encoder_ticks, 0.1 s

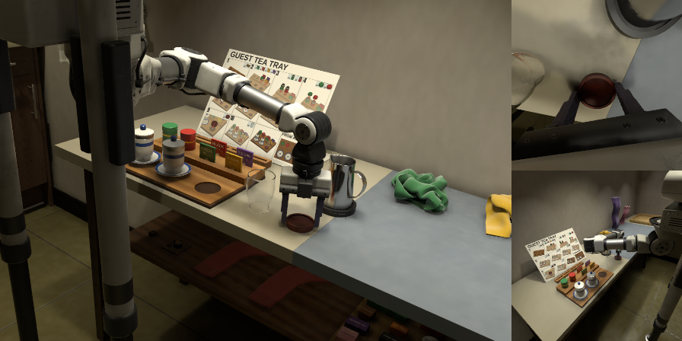R joints -26 82 103 118 103 82 -124, 584 -234 23, -1 0 -100, 50 -87 0, 65. Torso joints 681. Base. Camera -326 -719 611, 75 51 -42, 59 -80 7
1756,2984,3225,3389,3219,2979,640,65,681,0,0,2048

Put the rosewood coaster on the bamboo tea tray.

1736,3021,3175,3426,3166,3011,635,55,681,0,0,2048
